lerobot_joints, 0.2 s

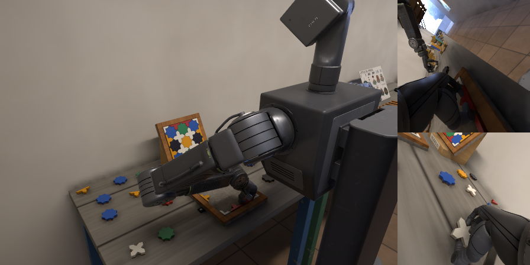R joints 55 78 -99 88 119 -13 -46, 438 -429 5, 0 0 -100, 90 44 0, 24, tips 14 14 91, 14 64 92, 5 36 62, -8 33 55, -18 33 50. L joints 49 32 -102 121 24 -47 11, 287 -34 17, 20 1 -98, 0 100 1, 6, tips 14 -25 90, 15 -51 92, 5 -38 53, -8 -35 47, -18 -35 43. Torso joints 802. Base. Camera -278 620 695, 73 -55 -41, -60 -80 0
{"right_j1.pos": 55.1, "right_j2.pos": 77.7, "right_j3.pos": -98.8, "right_j4.pos": 87.8, "right_j5.pos": 118.6, "right_j6.pos": -13.0, "right_j7.pos": -45.6, "right_grip.pos": 30, "right_thumb_x.pos": 13.7, "right_thumb_y.pos": 13.6, "right_thumb_z.pos": 90.6, "right_index_x.pos": 13.6, "right_index_y.pos": 64.4, "right_index_z.pos": 91.7, "right_middle_x.pos": 5.4, "right_middle_y.pos": 36.4, "right_middle_z.pos": 61.9, "right_ring_x.pos": -8.2, "right_ring_y.pos": 33.4, "right_ring_z.pos": 55.3, "right_little_x.pos": -17.5, "right_little_y.pos": 33.2, "right_little_z.pos": 50.1, "left_j1.pos": 49.0, "left_j2.pos": 32.0, "left_j3.pos": -102.0, "left_j4.pos": 120.7, "left_j5.pos": 24.3, "left_j6.pos": -47.0, "left_j7.pos": 10.8, "left_grip.pos": 8, "left_thumb_x.pos": 13.8, "left_thumb_y.pos": -25.3, "left_thumb_z.pos": 90.2, "left_index_x.pos": 15.0, "left_index_y.pos": -50.5, "left_index_z.pos": 91.5, "left_middle_x.pos": 5.5, "left_middle_y.pos": -37.7, "left_middle_z.pos": 53.2, "left_ring_x.pos": -8.0, "left_ring_y.pos": -35.1, "left_ring_z.pos": 47.3, "left_little_x.pos": -18.1, "left_little_y.pos": -34.6, "left_little_z.pos": 43.0, "t1.pos": 801.6, "forward.pos": 0.0, "left.pos": 0.0, "turn_left.pos": 0.0}

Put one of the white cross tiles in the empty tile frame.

{"right_j1.pos": 55.1, "right_j2.pos": 77.8, "right_j3.pos": -98.8, "right_j4.pos": 87.8, "right_j5.pos": 118.6, "right_j6.pos": -12.9, "right_j7.pos": -45.6, "right_grip.pos": 26, "right_thumb_x.pos": 13.7, "right_thumb_y.pos": 16.7, "right_thumb_z.pos": 90.6, "right_index_x.pos": 13.6, "right_index_y.pos": 61.4, "right_index_z.pos": 91.7, "right_middle_x.pos": 5.4, "right_middle_y.pos": 36.4, "right_middle_z.pos": 62.0, "right_ring_x.pos": -8.3, "right_ring_y.pos": 33.6, "right_ring_z.pos": 54.3, "right_little_x.pos": -17.7, "right_little_y.pos": 33.2, "right_little_z.pos": 49.8, "left_j1.pos": 48.9, "left_j2.pos": 31.9, "left_j3.pos": -102.0, "left_j4.pos": 120.7, "left_j5.pos": 24.2, "left_j6.pos": -47.0, "left_j7.pos": 10.9, "left_grip.pos": 0, "left_thumb_x.pos": 14.6, "left_thumb_y.pos": -31.1, "left_thumb_z.pos": 87.8, "left_index_x.pos": 16.0, "left_index_y.pos": -45.5, "left_index_z.pos": 89.5, "left_middle_x.pos": 5.5, "left_middle_y.pos": -37.2, "left_middle_z.pos": 53.9, "left_ring_x.pos": -9.0, "left_ring_y.pos": -36.1, "left_ring_z.pos": 47.3, "left_little_x.pos": -17.7, "left_little_y.pos": -34.2, "left_little_z.pos": 43.3, "t1.pos": 801.6, "forward.pos": 0.0, "left.pos": 0.0, "turn_left.pos": 0.0}
